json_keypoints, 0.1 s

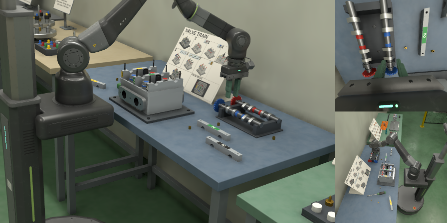R 597 -320 119, -1 1 -100, -100 2 1, 30. Base. Camera -646 -1530 695, 57 74 -36, 81 -59 5
{"arm": {"points": [597.7, -321.4, 239.5, 622.0, -321.0, 119.3, 572.1, -319.7, 119.6]}, "base": [0.0, 0.0, 0.000]}

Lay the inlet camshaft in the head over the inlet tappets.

{"arm": {"points": [604.1, -329.3, 219.6, 629.0, -329.5, 99.6, 579.2, -328.3, 99.6]}, "base": [0.1, 0.2, 0.000]}
